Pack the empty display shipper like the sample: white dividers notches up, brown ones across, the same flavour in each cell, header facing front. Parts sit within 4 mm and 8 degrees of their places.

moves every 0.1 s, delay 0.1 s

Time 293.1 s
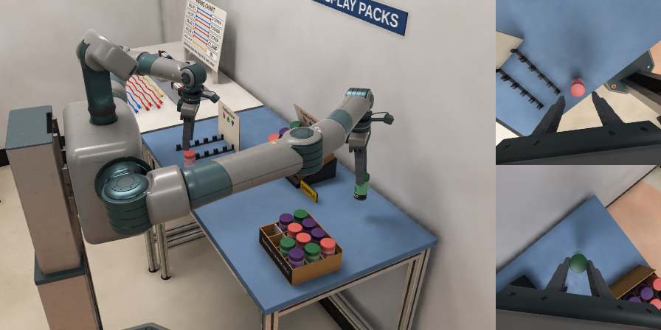C532 R585713580514599495467500406041e533650509 L443725648486599501492500400066e378660688

R457491467
R451497464
R448499462e511495447
R446500461500500502500e508495451
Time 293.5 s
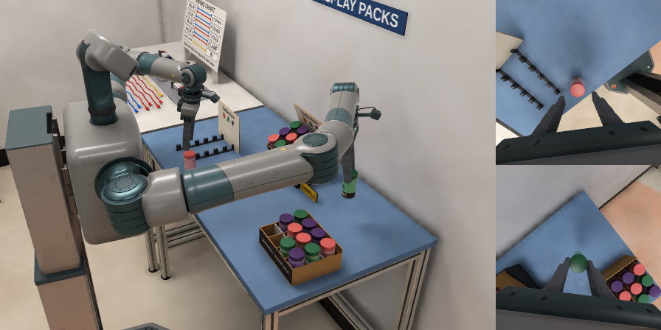C532 R570711569515599495467501406041e539648489 L443725648486599501492500400066e378660688

R445500460
R445501460
R446500460
R446501460
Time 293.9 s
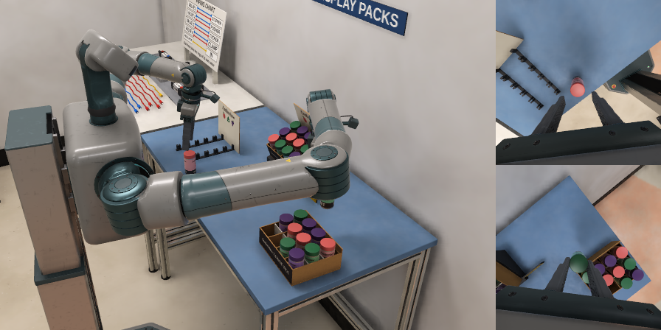C532 R553711557514599496467501406041e540646473 L443725648486599501492500400066e378660688

R446501461
R446501461
R448500462
R450500464
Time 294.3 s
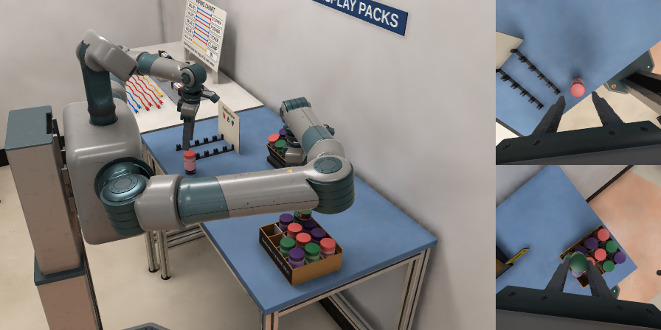C532 R535711544514599496467501406041e540645462 L443725648486599501492500400066e378660688

R457500469e498496482
R468500477
R481500486
R490500493
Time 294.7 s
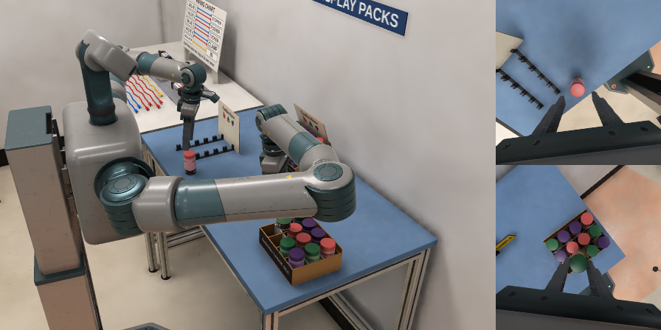C532 R521711533513599495467500406041e539644456 L443725648486599501492500400066e378660688

hold
hold
hold
hold
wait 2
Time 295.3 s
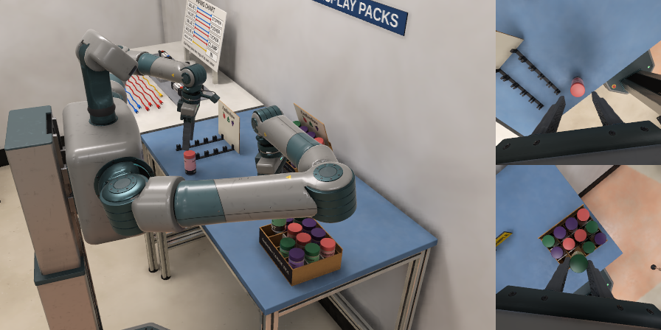C532 R520712533513599495467500406041e539644456 L443725648486599501492500400066e378660688

hold
hold
R500500499
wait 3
R500508499 L499505499500499500500
R501518499 L498513499
R501528499 L498524499
